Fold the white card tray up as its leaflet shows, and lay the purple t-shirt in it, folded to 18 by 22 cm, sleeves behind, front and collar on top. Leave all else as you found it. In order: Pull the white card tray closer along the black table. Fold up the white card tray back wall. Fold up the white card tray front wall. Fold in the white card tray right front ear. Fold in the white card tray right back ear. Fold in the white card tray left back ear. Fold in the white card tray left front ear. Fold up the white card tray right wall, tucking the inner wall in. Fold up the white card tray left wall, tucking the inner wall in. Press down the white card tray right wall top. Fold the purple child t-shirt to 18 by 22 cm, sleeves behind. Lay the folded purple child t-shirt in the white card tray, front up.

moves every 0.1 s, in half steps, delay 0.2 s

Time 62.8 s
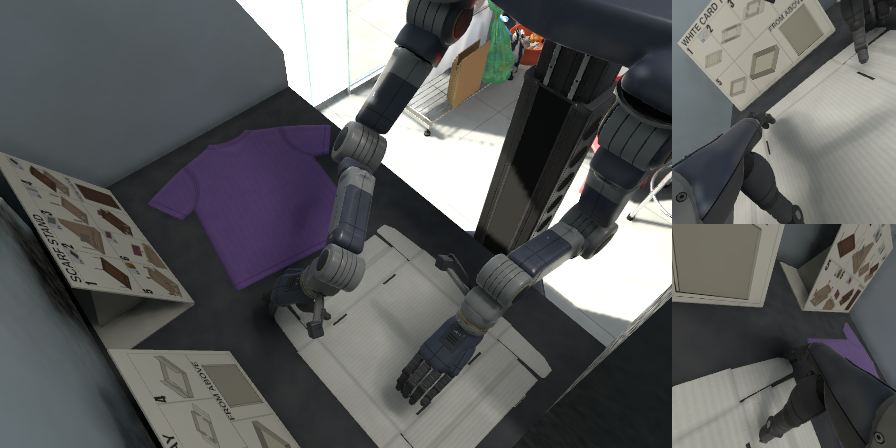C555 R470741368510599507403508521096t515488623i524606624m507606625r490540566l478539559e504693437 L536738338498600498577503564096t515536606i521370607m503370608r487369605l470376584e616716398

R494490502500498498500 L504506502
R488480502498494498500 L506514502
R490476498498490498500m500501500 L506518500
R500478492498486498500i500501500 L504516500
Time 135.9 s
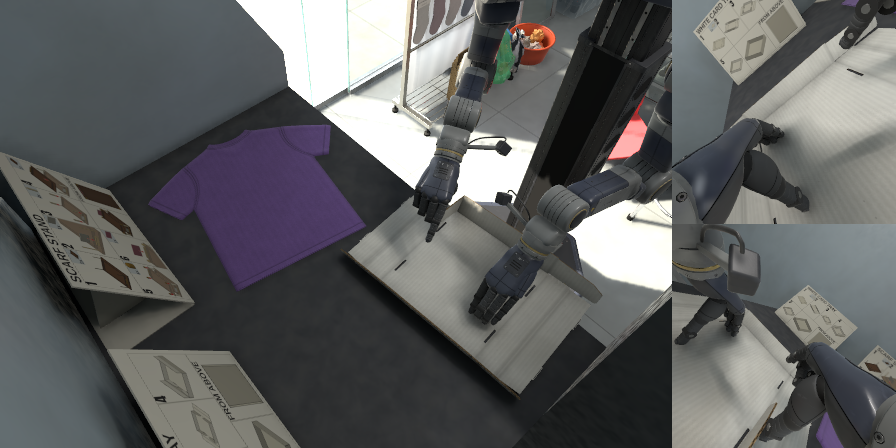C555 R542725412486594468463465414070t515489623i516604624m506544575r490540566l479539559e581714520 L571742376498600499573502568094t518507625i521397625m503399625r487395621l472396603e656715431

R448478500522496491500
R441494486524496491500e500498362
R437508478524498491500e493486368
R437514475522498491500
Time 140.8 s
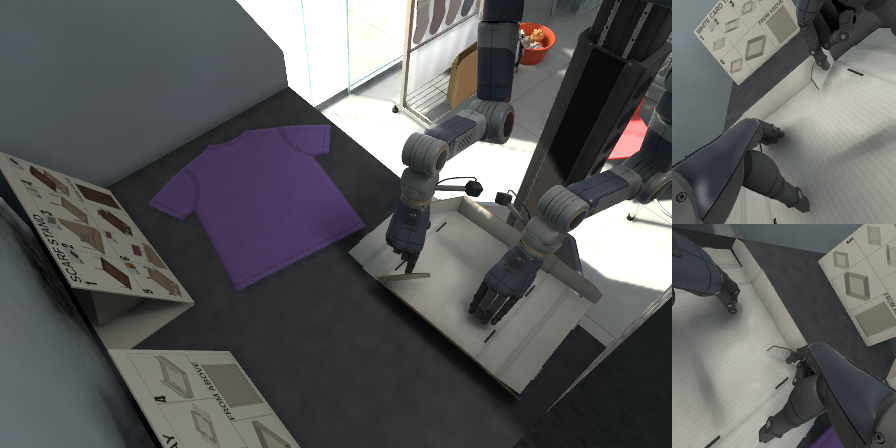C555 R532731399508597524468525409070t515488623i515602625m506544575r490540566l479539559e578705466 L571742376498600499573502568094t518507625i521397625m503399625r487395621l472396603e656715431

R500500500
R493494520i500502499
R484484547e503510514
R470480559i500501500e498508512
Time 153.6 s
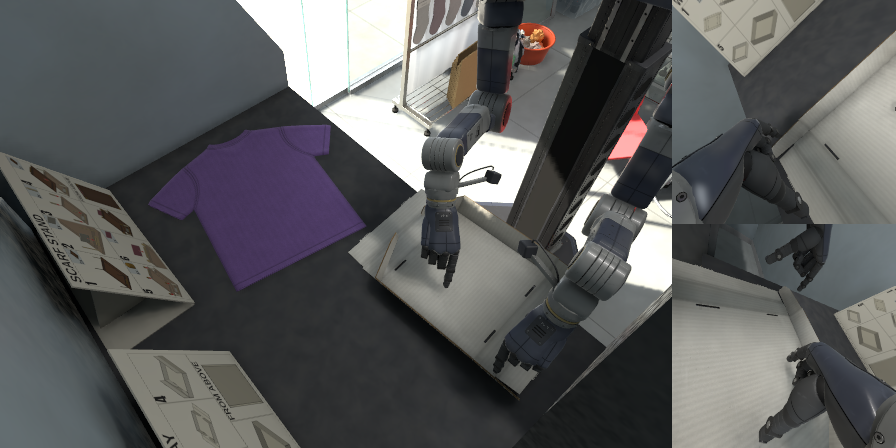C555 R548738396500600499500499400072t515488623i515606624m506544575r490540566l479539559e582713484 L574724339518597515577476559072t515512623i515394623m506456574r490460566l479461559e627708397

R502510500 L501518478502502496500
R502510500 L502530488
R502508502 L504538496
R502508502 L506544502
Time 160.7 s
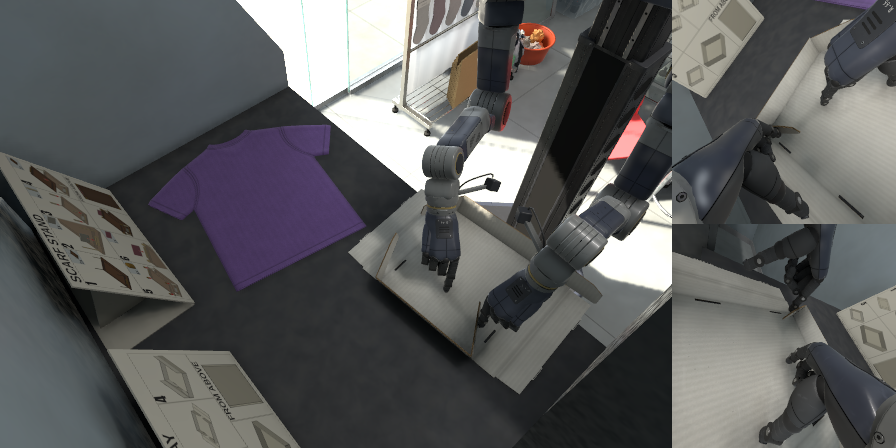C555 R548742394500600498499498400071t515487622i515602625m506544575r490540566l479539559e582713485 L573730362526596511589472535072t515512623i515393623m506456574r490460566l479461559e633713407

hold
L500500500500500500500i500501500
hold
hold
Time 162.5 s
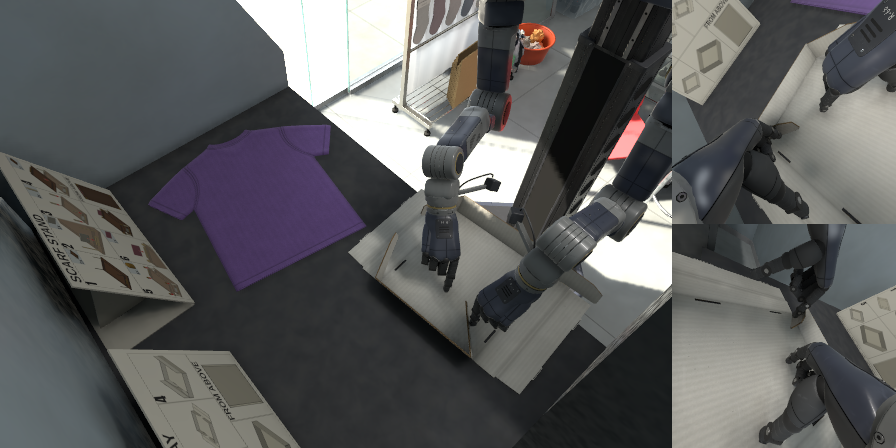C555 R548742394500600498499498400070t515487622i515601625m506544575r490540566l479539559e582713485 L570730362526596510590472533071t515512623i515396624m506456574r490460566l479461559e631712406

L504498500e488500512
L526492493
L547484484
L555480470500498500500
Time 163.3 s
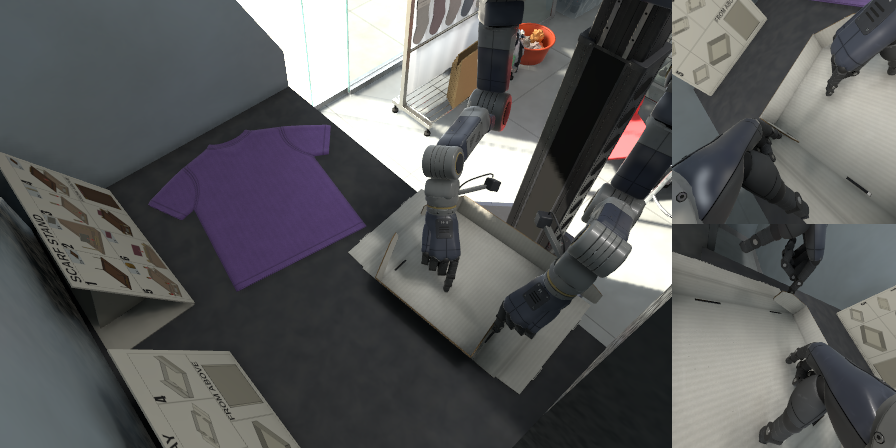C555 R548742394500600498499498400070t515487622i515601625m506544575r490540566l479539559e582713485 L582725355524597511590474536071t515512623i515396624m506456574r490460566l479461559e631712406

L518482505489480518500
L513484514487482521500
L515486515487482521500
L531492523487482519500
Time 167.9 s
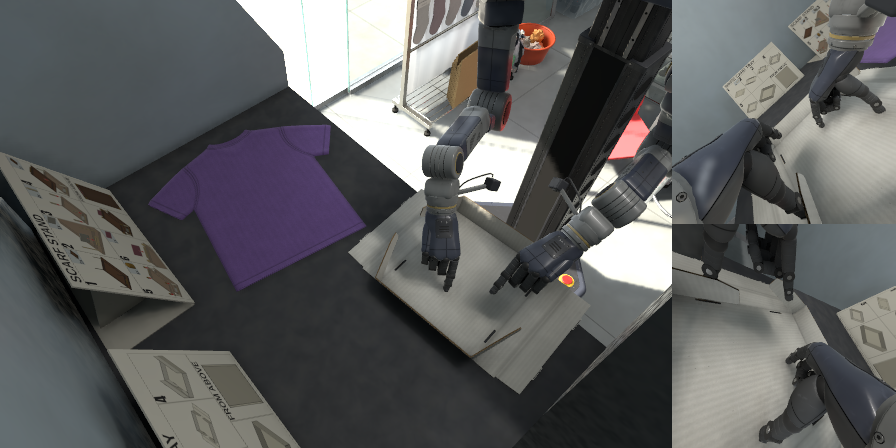C555 R548742395500600498499498400069t515488622i515601625m506544575r490540566l479539559e582713485 L578728377471595486584532543071t515512623i515396624m506456574r490460566l479461559e669710445

L498502510t501500500
hold
hold
hold
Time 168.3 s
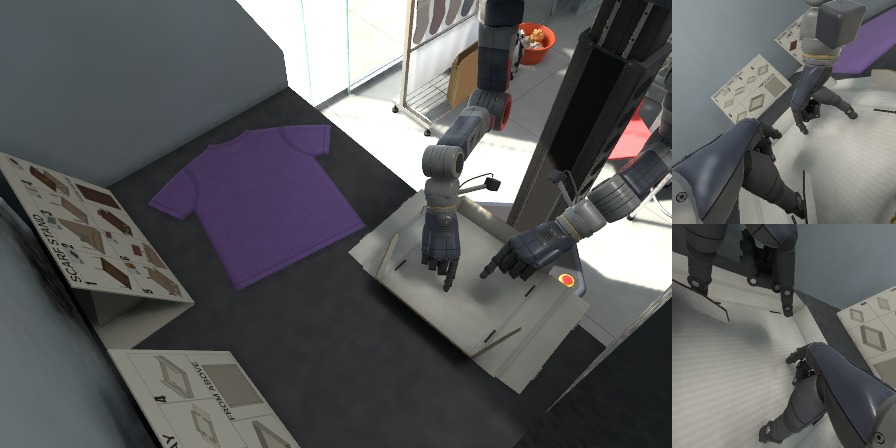C555 R548742395500600498499498400069t515488622i515601625m506544575r490540566l479539559e582713485 L577728383470595488588532536070t515512623i515396624m506456574r490460566l479461559e672709445

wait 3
L505492476t500501500
L514486453
L526484447
L534486453500498500500
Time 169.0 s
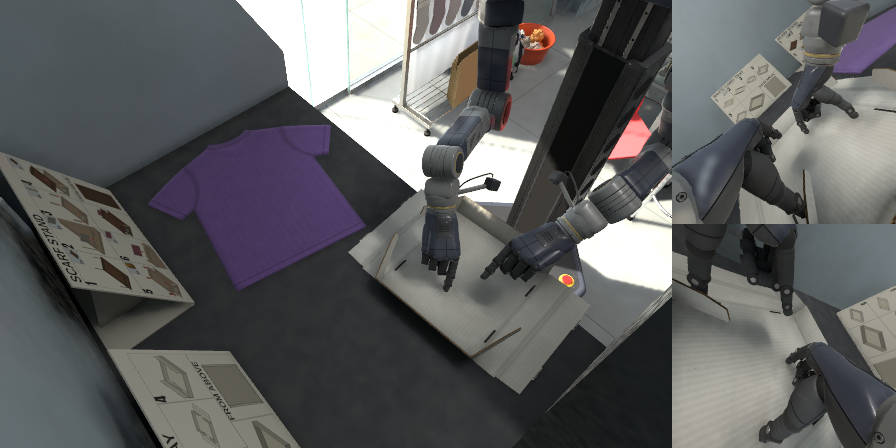C555 R548742395500600498499498400069t515488622i515601625m506544575r490540566l479539559e582713485 L578727380470595488587532536071t515512623i515396624m506456574r490460566l479461559e669710444

Ri500491502 L540490458500488502500
L547494464498480502500
L551498472496476502500
L553504480496474504500
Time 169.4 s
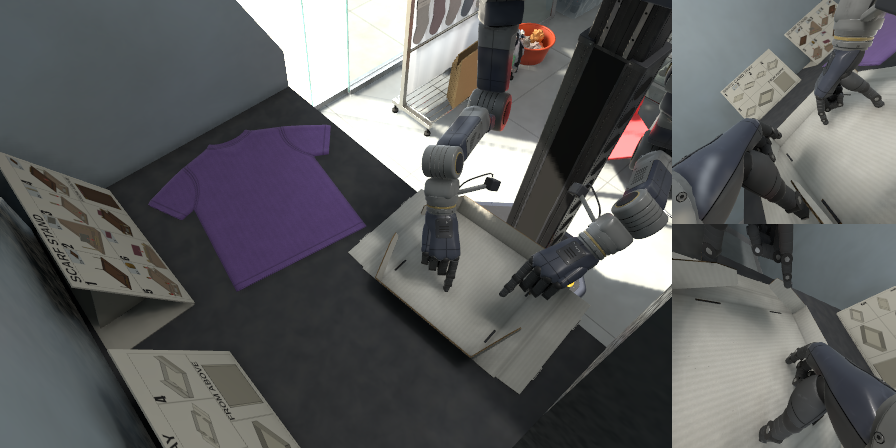C555 R548742395500600498499498400069t515488622i515601625m506544575r490540566l479539559e582713485 L584725370470594487586533540071t515513623i515396624m506456574r490460566l479461559e666711443

L555508484498474504500
L553508486498476502500
L532506491498486502500
L510502498498496500500
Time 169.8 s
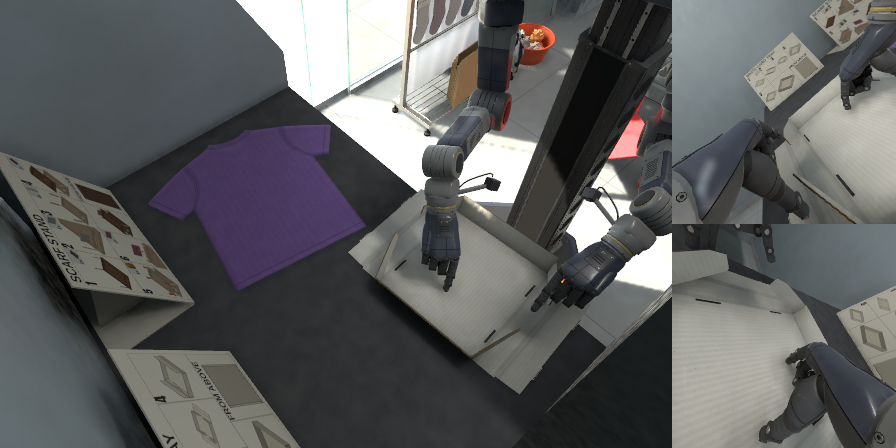C555 R548742395500600498500498400069t515488622i515601625m506544575r490540566l479539559e582713485 L596725365470593480576536554071t515513623i515396624m506456574r490460566l479461559e670707452

Rt502504500
L498500500
Rt502505501
hold
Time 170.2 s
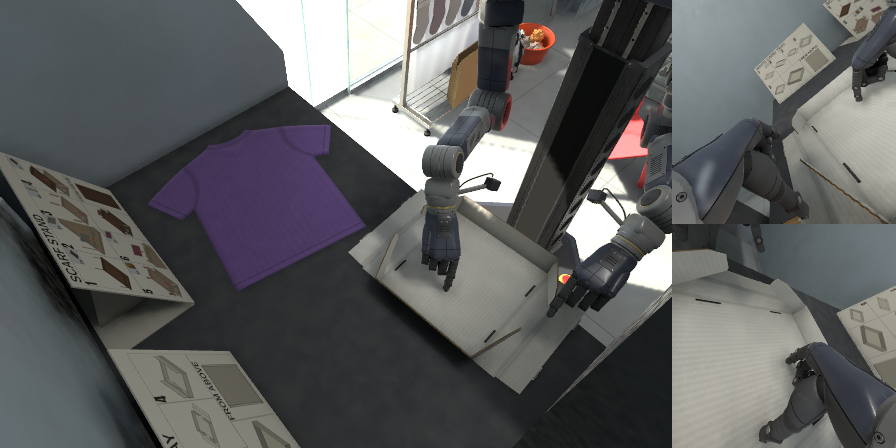C555 R548742395500600498500498400069t515488622i515601625m506544575r490540566l479539559e582713485 L601726364471593477572537558071t515513623i515396624m506456574r490460566l479461559e672705455

hold
hold
Rt503505501
hold
hold
hold
hold
hold
hold
hold
hold
Rt503505501
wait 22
Ri501491502
hold
hold
hold
hold
hold
Ri500491502
hold
hold
L510504506500496502500t500492502i500507501e501492516
R502518506 L520510511500494502500t500486502i500512501
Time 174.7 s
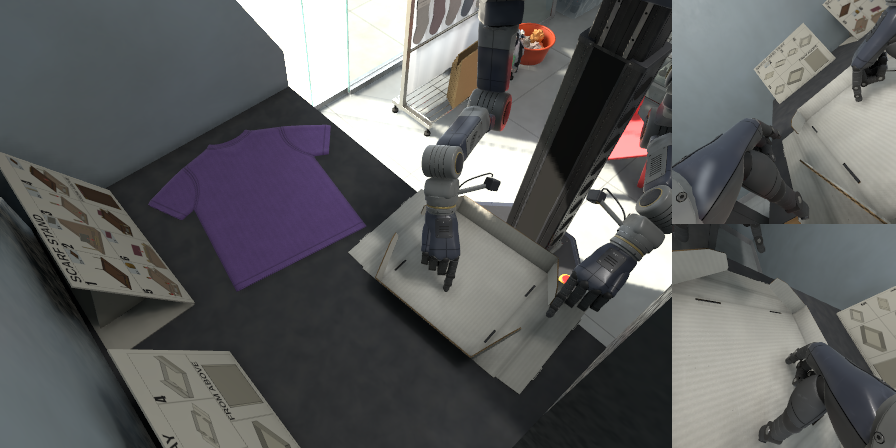C555 R548742395500600498500498400069t516488622i516601625m506544575r490540566l479539559e582713485 L601726364471593477572537558071t515513623i515396624m506456574r490460566l479461559e672705455

Ri500491502 L523512513498494502500t500486501i500511500
L522510511498494502500i500506498
Rt503504501 L523510513498496500500i500508488
L523510513498496500500t500499497i501512482
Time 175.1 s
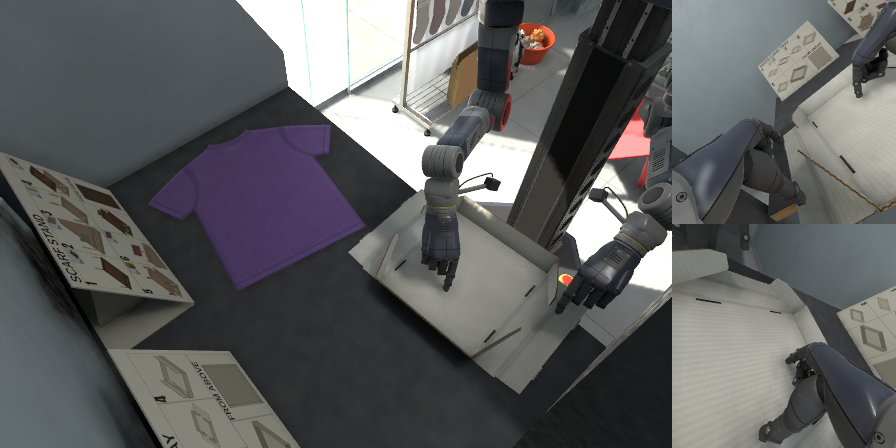C555 R548742395500600499500499400069t516488622i515601625m506544575r490540566l479539559e582714485 L605728366471592475569539561049t515498627i515410626m506456574r490460566l479461559e674701460

L524512511498494502500t500494492
L524512511498494502500t500489484
L521514513498496502500t500490485
L517518513498496502500t500492498i500505499m500500499r500500499
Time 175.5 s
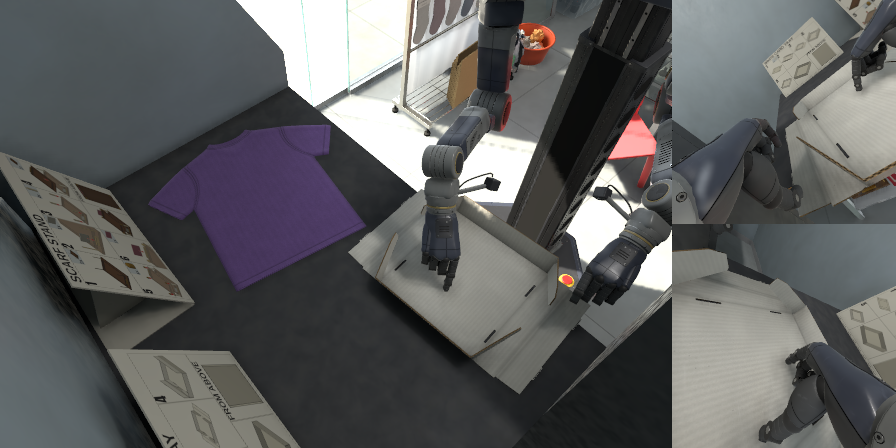C555 R548742395500600498500498400069t516488622i515600625m506544575r490540566l479539559e582714485 L610730368471592472566540563037t516491620i516422608m506456574r490460566l479461559e678696465

L514522511t499503503i499500500m501500500r499500500
L515520513498498502500t499501500i500501500m501500500r499500500
L517520513t500493495i501506498m500500498r500499498l500500498
L516520511498498500500t501500495i500499500m499500500r501500500l500500501
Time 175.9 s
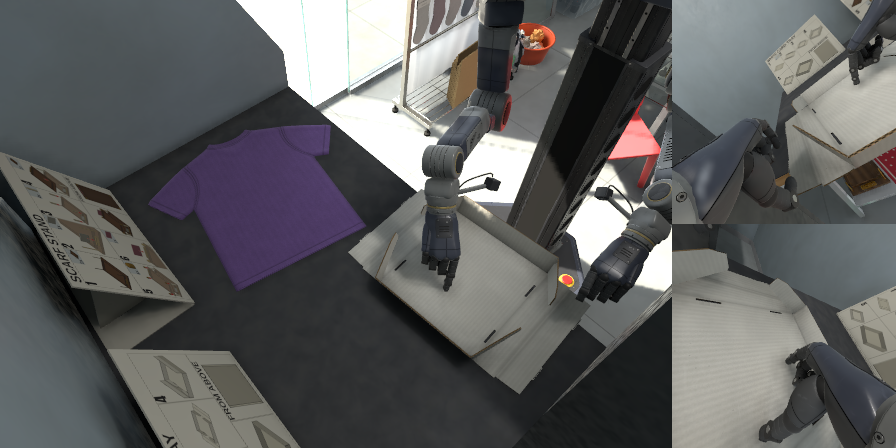C555 R548742395500600498500498400068t516489622i515600625m506544575r490540566l479539559e582714485 L614734371470591470564542564030t515485613i516424607m507456574r490460566l479461559e684690468

L510522506498498500500t500500499i500501500l500500501
L504526504t500503498i499495501r500500501
Rt503503500 L502528500
L500528500
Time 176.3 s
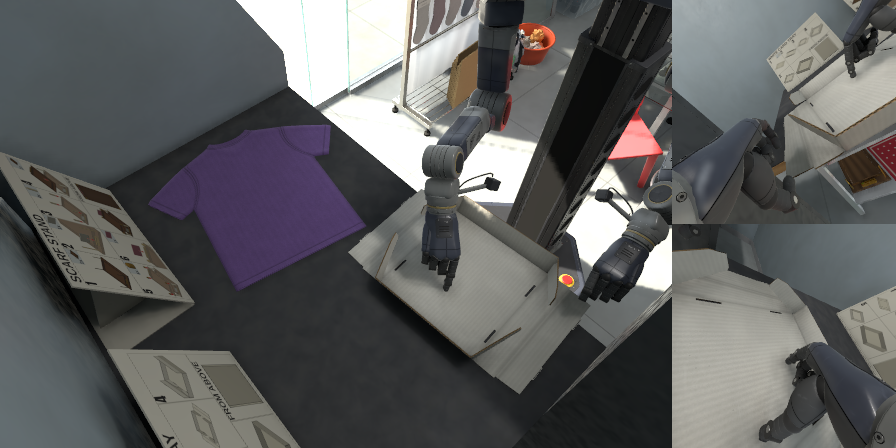C555 R548742395500600499500499400068t516489622i515600625m506544575r490540566l479539559e582714485 L617739373470590469563543565027t516483609i516426607m506456574r491460566l479461560e692684466

Rt503504501 L500528498
L498526498
L498516500
hold
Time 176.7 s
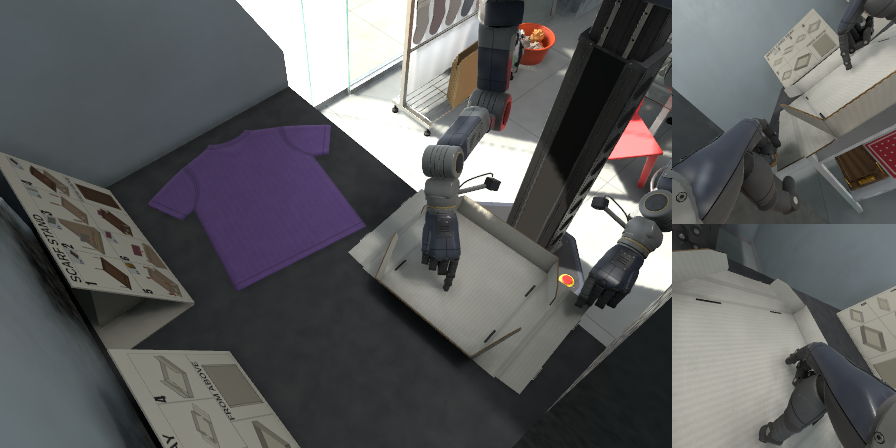C555 R548742395500600498500498400069t515488622i515600625m506544575r490540566l479539559e582714485 L617746372470590469563543565029t516484607i516422607m506456574r490460566l479461560e699684458

L500500502500498500500
hold
hold
Rt503503500
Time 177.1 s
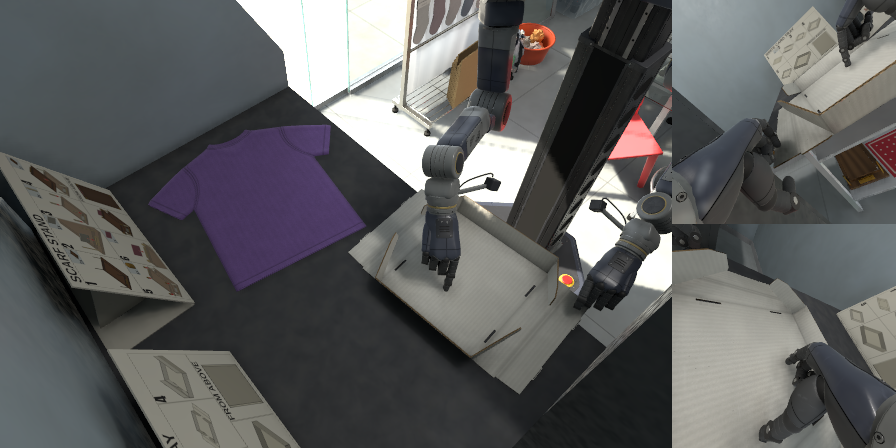C555 R548742395500600498500498400068t515488622i515600625m506544575r490540566l479539559e582714485 L617746373470590469562543565029t516484607i516422607m506456574r490460566l479461560e699684457

hold
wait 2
L486500489
L471500475
L467500469
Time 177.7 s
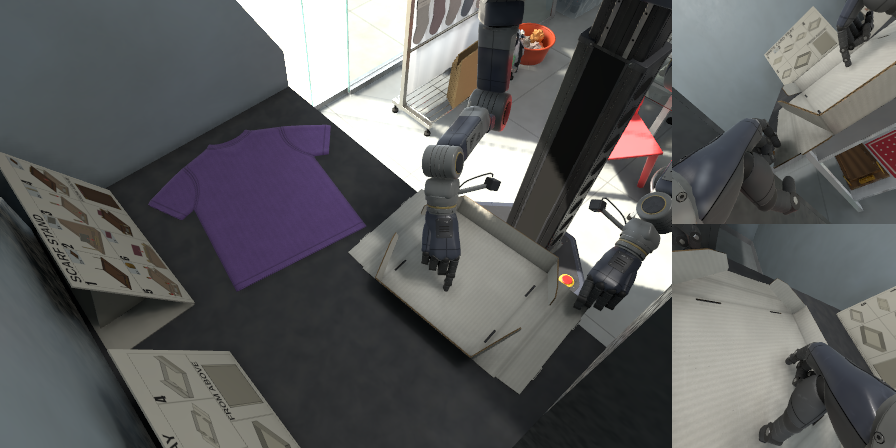C555 R548742395500600498500498400069t516488622i515600625m506544575r490540566l479539559e582714485 L617746373470590469562543565029t516484607i516422607m506456574r490460566l479461560e699684457

Ri501491502 L471498471500502500500
L483486481
L494472494500504500500
L496464502500508500500
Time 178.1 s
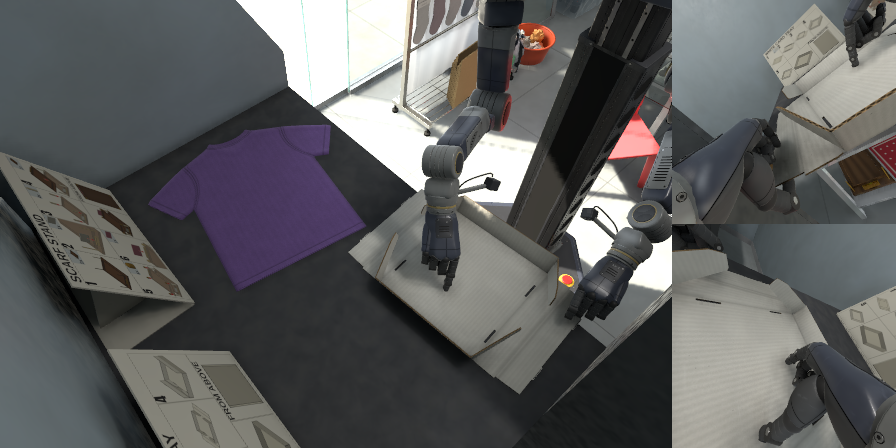C555 R548742395500600498500498400069t516488622i515600625m506544575r490540566l479539559e582714485 L611746366470590469563543565029t516484607i516422607m506456574r490460566l479461560e684695462

Ri501492502 L494462506500512500500t500499500
L490460508500514500500e502500498
L488458510500514500500
L485460515500514500500
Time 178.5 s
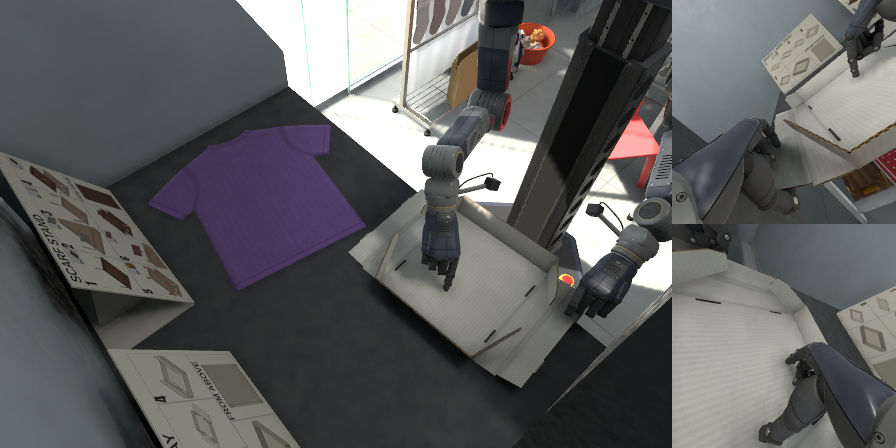C555 R548742395500600498500498400069t516488622i515600625m506544575r490540566l479539559e582714485 L609740366468590470566543561030t516484607i516422607m506456574r490460566l479461560e683695462

L483464519502514500500t500498498
Ri501493501 L481468521502514500500
L481472521500512500500
Ri501494501 L486482513
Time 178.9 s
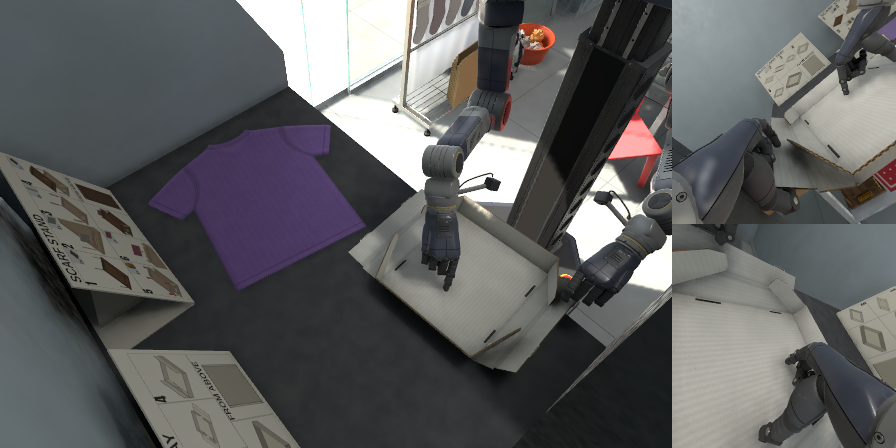C555 R548742395500600498500498400069t516488622i515600626m506544575r490540566l479539559e582714485 L606731369465590474572543554029t515484607i516422607m506456574r490460566l479461560e683695461

Ri501493502 L494494506t501500499
hold
Ri501492502
Lt502500499
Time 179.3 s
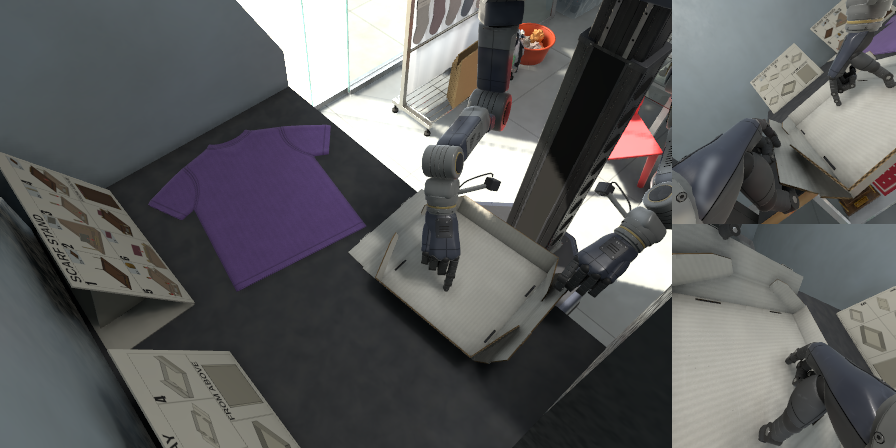C555 R548742395500600498500498400069t516488622i516600625m506544575r490540566l479539559e582714485 L603728372464590476575544550028t515483607i516422607m506456574r490460566l479461560e684695460

hold
Lt502501499
Lt501501500
hold
Ri500493501 Lt501501500
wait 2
Ri500492502
hold
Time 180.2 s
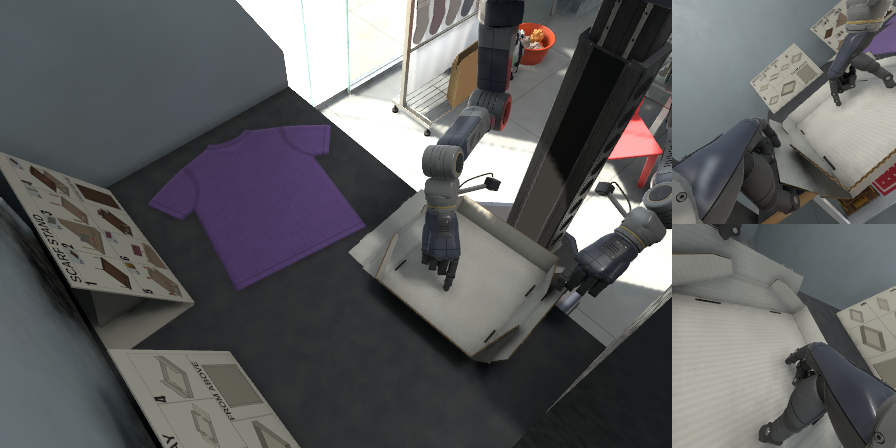C555 R548742395500600498500498400069t516488622i515600625m506544575r490540566l479539559e582714485 L603728372464590476575544550029t516484607i516422607m506456574r490460566l479461560e684696460

Ri500491502
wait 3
Ri501492502 L512518488500494500500
L525538473500486500500
L525548475500480500500
L519552481500478500500t499500500
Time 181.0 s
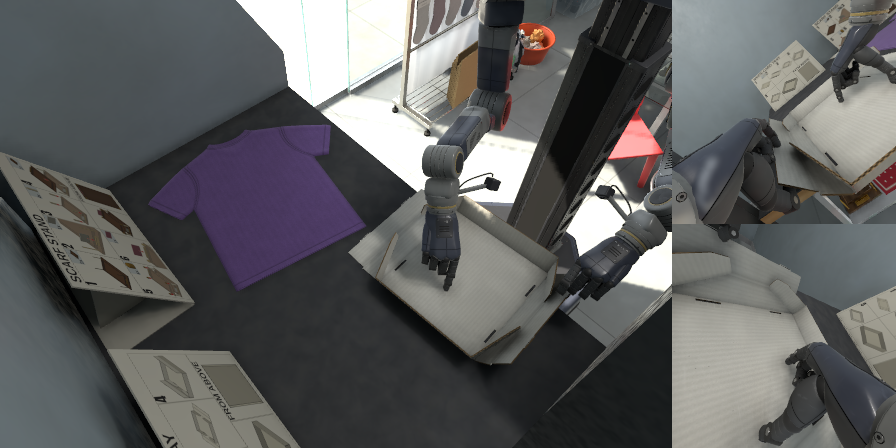C555 R548742395500600498500498400068t516488622i515600625m506544575r490540566l479539559e582714485 L605730370464590475573544552029t517484607i516422607m506456574r490460566l479461560e684696460

L516550487500480498500
L510542492500484498500
Ri501493501 L504524496
L502508500
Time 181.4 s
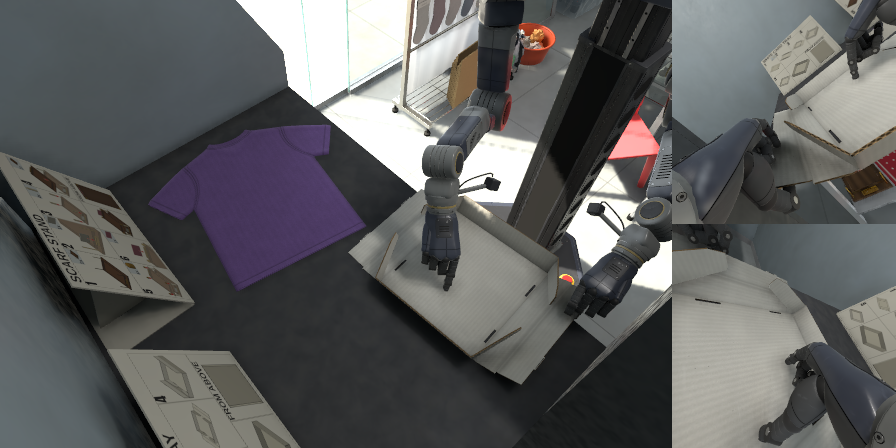C555 R548742395500600498500498400068t516488622i516599626m506544575r490540566l479539559e582714485 L610741366469590470565543563029t516484607i516422607m506456574r490460566l479461560e682696462

Ri500494501
Li500501501
Ri500493502
Ri500492502
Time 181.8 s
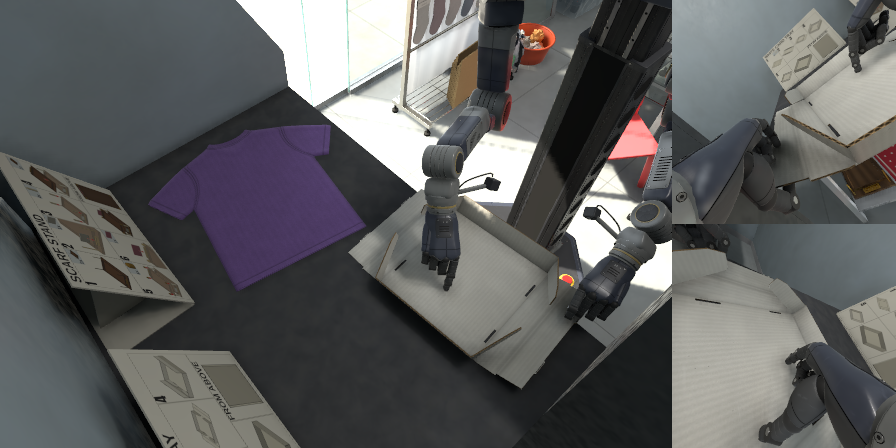C555 R548742395500600498500498400068t516488622i516600625m506544575r490540566l479539559e582714485 L610743366469590469564543564029t516484607i516422607m506456574r490460566l479461560e682696462

hold
hold
hold
Li500501499
hold
hold
Li500499500
Ri501493501
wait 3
Ri500492502
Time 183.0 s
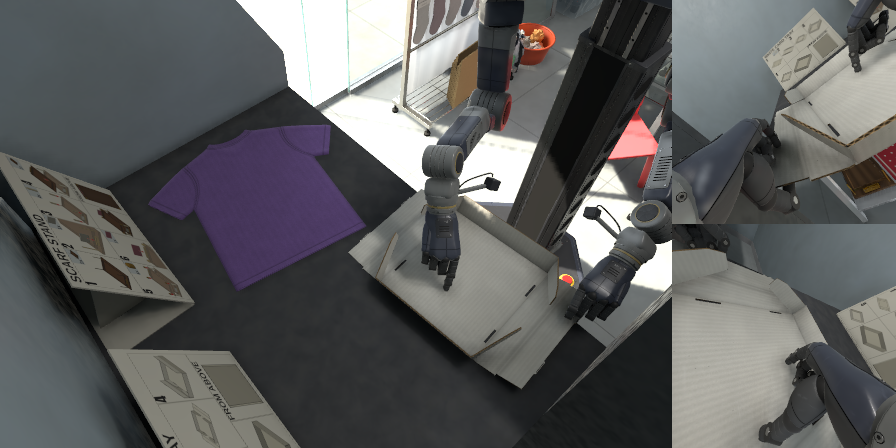C555 R548742395500600498500498400068t516488622i516600625m506544575r490540566l479539559e582714485 L610743366470590469564543564029t516484607i516423607m506456574r490460566l479461560e682696462

Ri500491502
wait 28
Ri501492502 Le508498496
Le520496487
Le523494485
R500508506 L502492506
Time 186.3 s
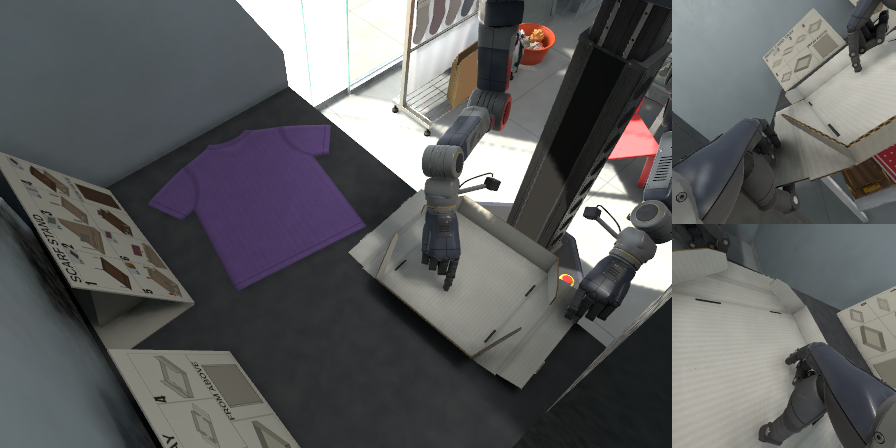C555 R548742395500600498500498400068t516488622i515600625m506544575r490540566l479539559e582714485 L610743366470590469564543564029t516484607i516422607m506456574r490460566l479461560e682695462

R500490506 L509478516
R500472504 L515472523
R500458504t498498501i500498500 L517472527
R500456506498502500500t497497501i499510498 L515474527
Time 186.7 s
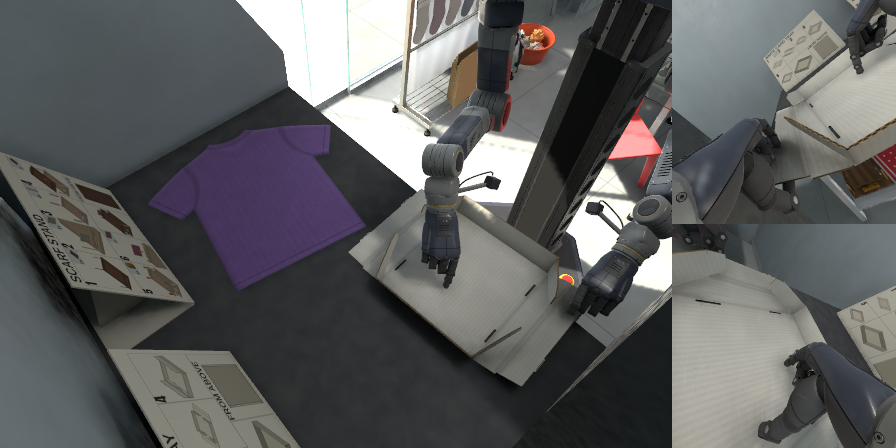C555 R548740395500600499500499400063t518491622i516593627m506544575r490540566l479539559e582714485 L611740368470590469564543564029t516484607i516422607m506456574r490460566l479461560e686693462

R496460510498504500500i499513497 L511474524500500500500
R493464514496506500500 L503470518502500498500
R489468518492510500500 L495464514504500496500
R487472525492514500500 L488460510506500494500
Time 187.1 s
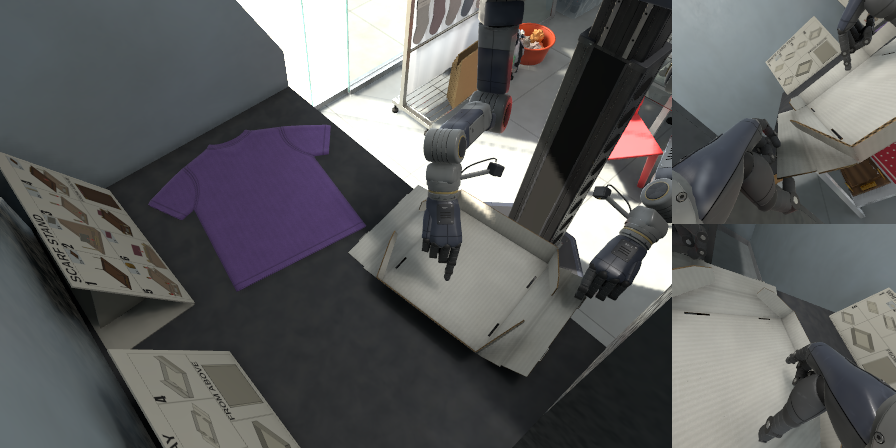C555 R547731396500600498497498400070t516488623i515603625m506544575r490540566l479539559e582713483 L614734373470590470564543564029t516484607i516422607m506456574r490460566l479461560e690686466

R487472527490514502500i500501500 L484458507506500494500
R485472527490512502500 L484456503506502496500e466524501
R485472527492512500500 L484456503506502496500e478524491
R491480518494510500500 L490468502504500496500e482520493
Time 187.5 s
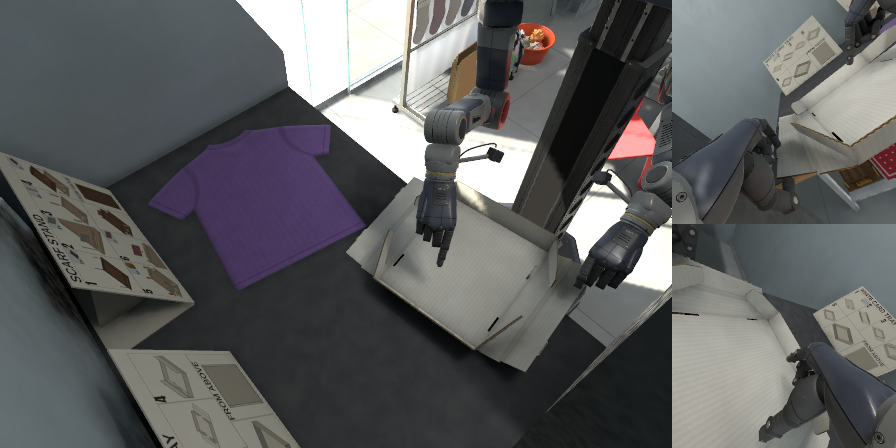C555 R544724402498599490487490401071t515488623i515604624m506544575r490540566l479539559e582714489 L611724375474593474566537565029t516484607i516422607m506456574r490460566l479461560e679689472

R496492508 L496486502e492510496
hold
hold
hold
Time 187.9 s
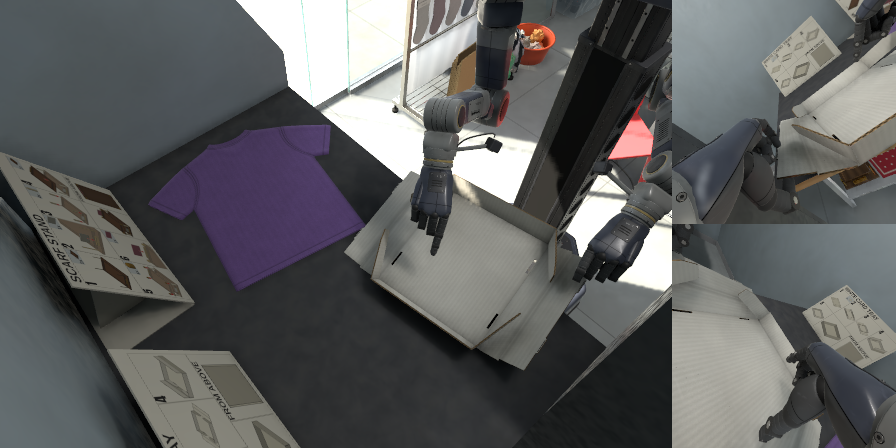C555 R542722404497599487482487402071t515488623i515604624m506544575r490540566l479539559e582715490 L610720375476594476567534566029t516484607i516422607m506456574r490460566l479461560e676692471

R502500502
hold
R504500502 L502500504t501500500
hold
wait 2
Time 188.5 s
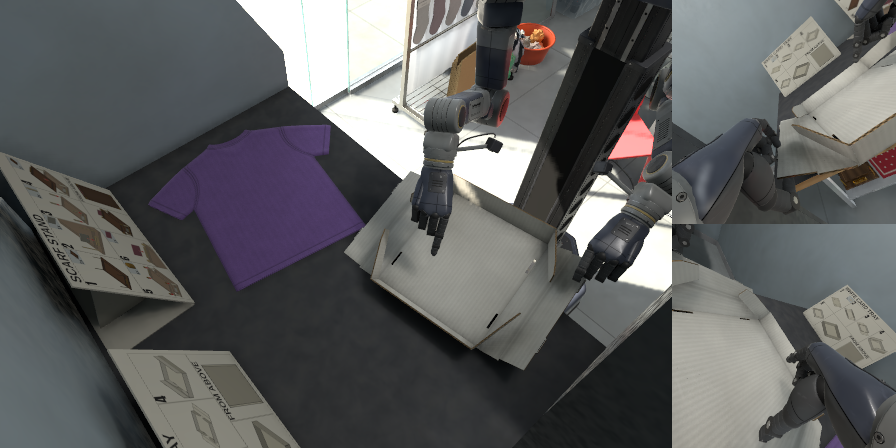C555 R543722404497599488482487402071t515488623i515604624m506544575r490540566l479539559e582715491 L610720375476594476567535566029t516484607i516422607m506456574r490460566l479461560e677692471

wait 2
Lt499500500
Lt500501502i500498504m500500502
Lt503506510i500491513m500497518r500502510l501501503
Lt499515515i502480516m499484538r498493535l501503519
Lt499523513i503480511m498452545r496462552l498483543
Lt498520506i505485503m499442530r495438541l493446541
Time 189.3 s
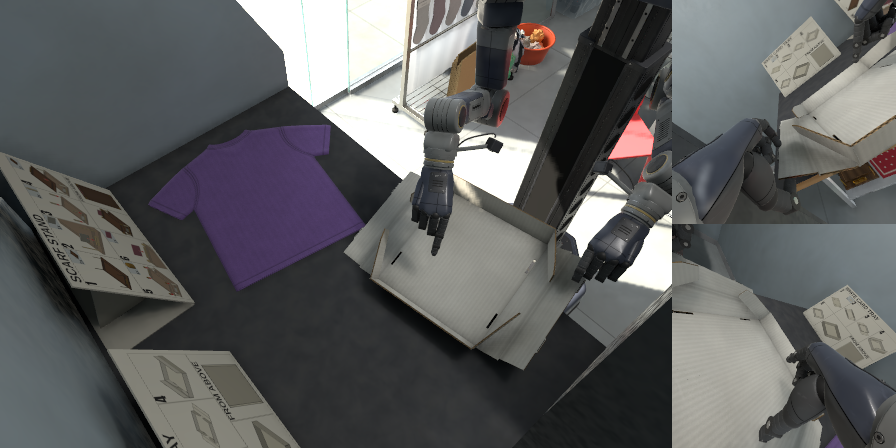C555 R543722404497599488482487402071t515488623i515604624m506544575r490540566l479539559e582715491 L610720375476594476567535566033t517486611i516418614m506457580r490461569l479461561e677691471

Lt501512501r499449518l491436519
Lt499505499i502497500m500481500r502470501l495459499
Lm500494499r502488498l499482494
Lr501493499l501493496
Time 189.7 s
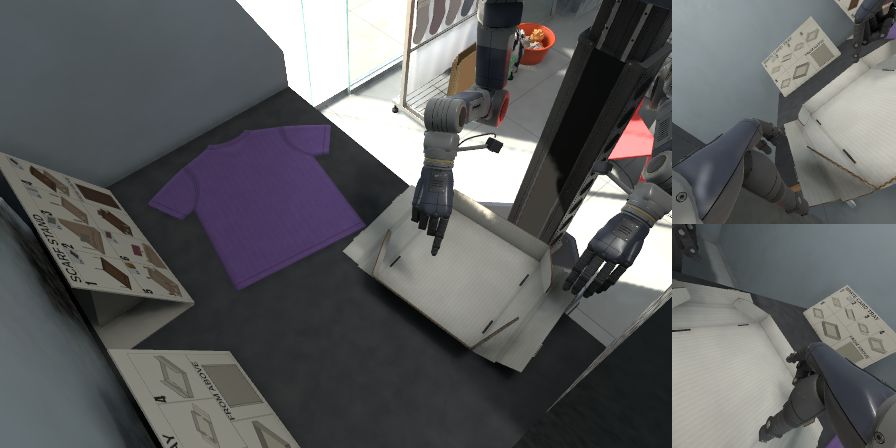C555 R543722404497599488482487402071t515488623i515604624m506544575r490540566l479539559e582715491 L610720375476594476567535566096t516511624i520395624m504400626r486406623l473414609e677691471

hold
Lr500499500l500499500
R500500502t500506501i500498501 L500498502l500501501
R499500518496506500500t500515501i500489501 L480498495502500500500l500501501e495520480
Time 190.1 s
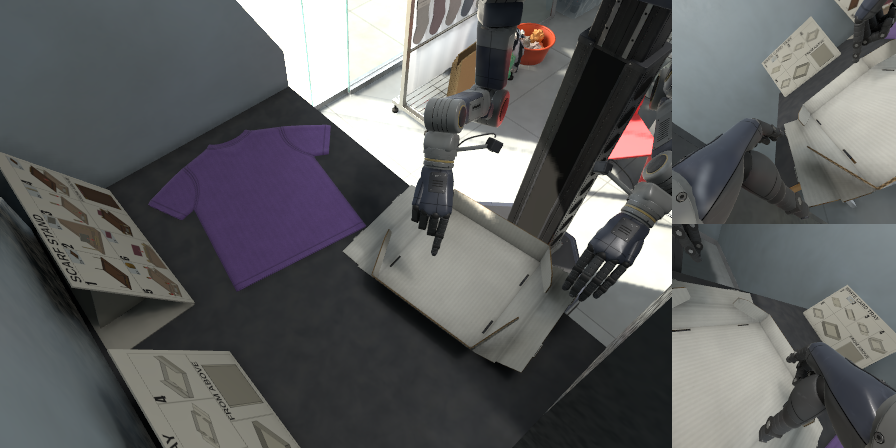C555 R543722404497599488482487402071t515488623i515604624m506544575r490540566l479539559e582715491 L610720375476594476567535566096t515512623i521396625m504394625r488393622l472396602e677691471

R496498538490514502500t500515499i500488501 L455498488502500498500l500499500e480544457
R496498546488518504500t500511495i500488496 L443498484502500498500e466556451
R494498548490518504500t500510488i500489488 L443498482502500498500
R494498548490518504500t500511485i500488483 L441498482502500498500
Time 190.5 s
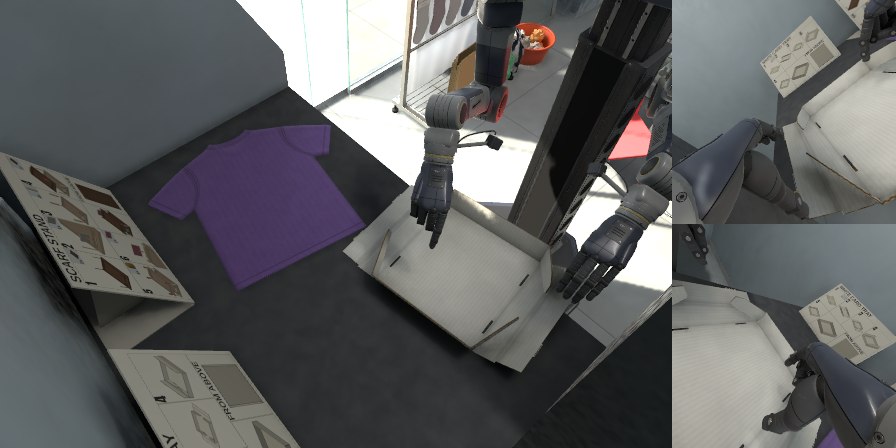C555 R542722408496599484478484404052t515502624i515594626m506544575r490540566l479539559e582716497 L605720374476594477567533566096t515513623i521396625m504394625r488393622l472396603e675696467

R496498548488518504500t500505491i500495491 L441498482502500498500
R496498548488518504500t500504494i500497494 L443498482502500498500
R496498546490518504500t500504498i500498500m500500499 L443500484502500498500
R496498546490518504500t500500498i500500498 L441500484502500498500
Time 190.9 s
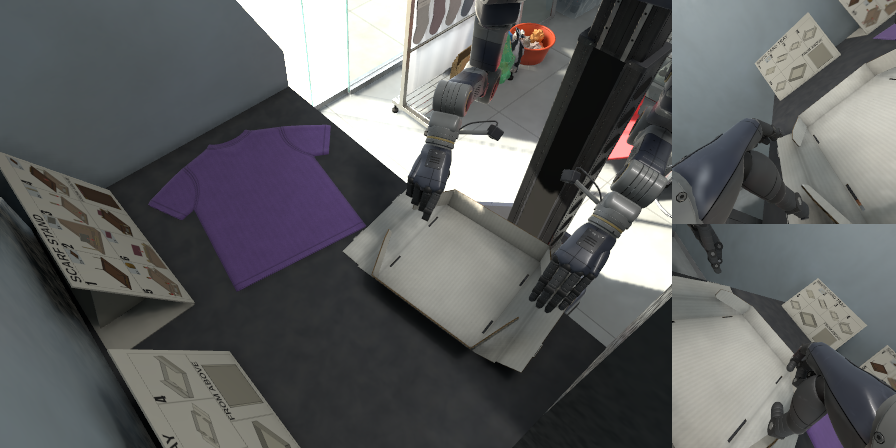C555 R540721418490597477465475410032t516515610i515579610m506544575r490540566l479539559e581715516 L592720370478595478567531567096t515513623i521396625m504394625r488393622l472397603e666707454

R496500546490518504500t500503500i500497499e495468584 L443498482502500498500
R500506546490518504500t500499499i500500498e499464580 L443498482502500498500
R504512544490518504500t500503499i500497499 L443500484502500498500
R508520544492518504500t500499500i500501500 L443504484502500498500
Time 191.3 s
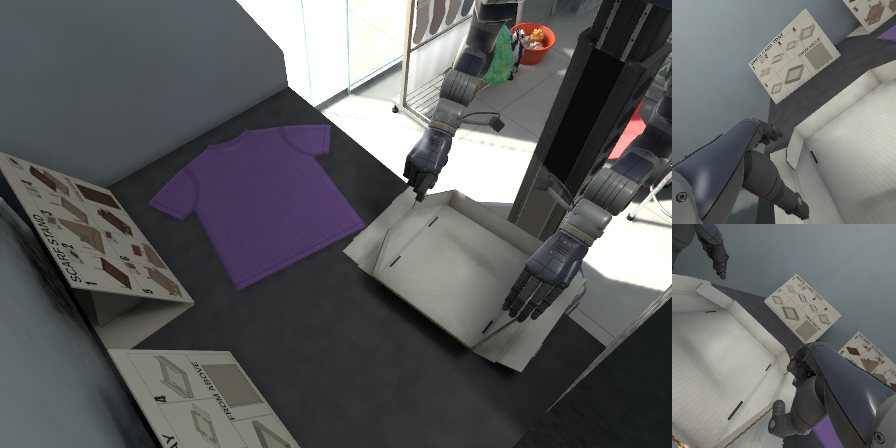C555 R539721428483594471454467418029t516517607i516577608m506544574r490540566l479539559e580710534 L579720365480596480568528568096t515513623i521396625m504394625r488393622l472397603e658714439

R514526539494520504500t500499500i500501500 L443506484
R520534537494520504500 L443510486
R522538537494520504500 L445512486
R519540535494520504500 L449516488
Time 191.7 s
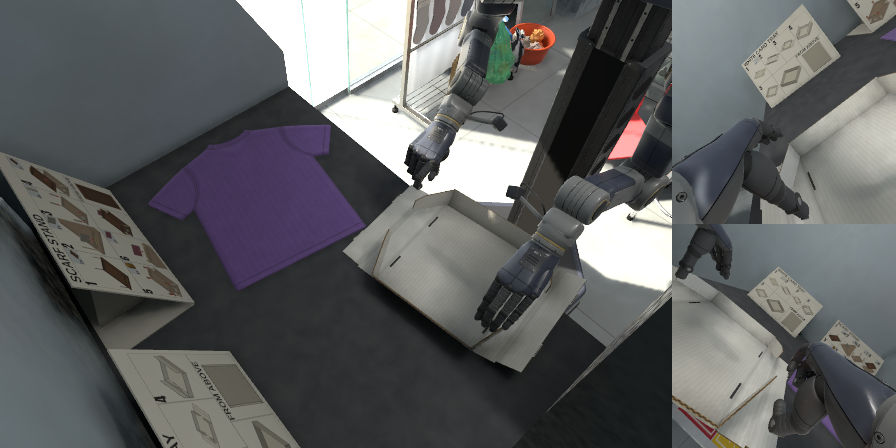C555 R540725437476592469444460427028t516517607i516577608m506544574r490540566l479539559e585702548 L565721362482597481568526568096t515513623i521396625m504394625r488393622l472397603e650716426

R515542529494518504500 L456522490
R511546522496512504500 L466530493
R506548512e526494495 L478540497
R500552506 L490548500
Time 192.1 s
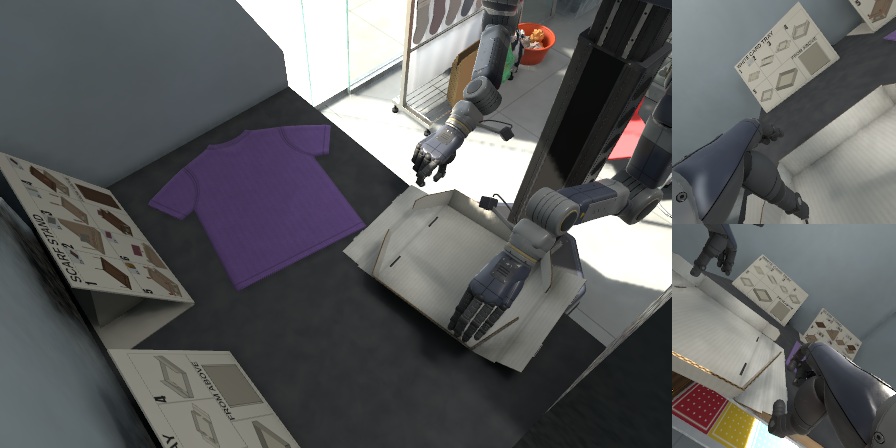C555 R544734445468589469435455438029t516517607i516577608m506544574r490540566l479539559e600695552 L554725359482597481568526568096t515513623i521396625m504394625r488393622l472397603e644716418

R498554502 L498552502
R498536500 L502536502
L504514502
hold
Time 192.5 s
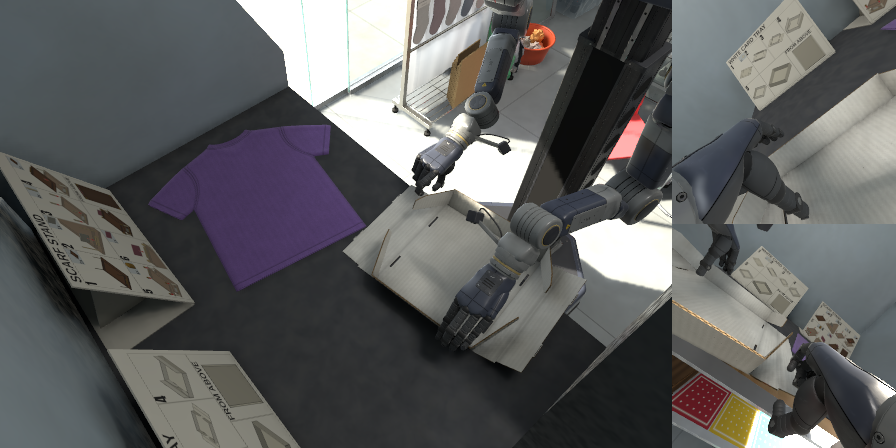C555 R544746446467589469434454440029t516517607i516577608m506544574r490540566l479539559e605695550 L550736358482597482569526568096t515513623i521396625m504394625r488393622l472397603e645716419

hold
hold
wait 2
L500496500
R500498500
